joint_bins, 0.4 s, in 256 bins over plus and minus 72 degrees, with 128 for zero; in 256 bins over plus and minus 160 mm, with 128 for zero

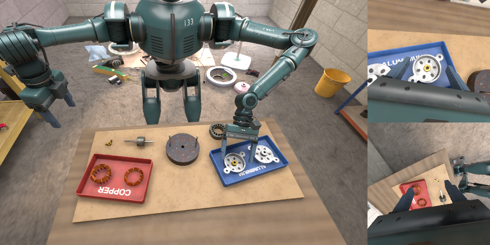R joints 96 66 -77 101 -84 109 -43, 432 -358 224, 0 0 -100, -98 20 0, 77. L joints 99 52 -121 113 -143 42 -103, 549 202 63, 68 -18 -71, -24 -97 1, 91. Torso joints 340. Base. Camera 833 -47 633, -63 10 -77, 11 99 4

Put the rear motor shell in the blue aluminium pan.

128 128 128 128 128 128 128 179 154 129 126 131 182 141 95 211 128 128 128 128
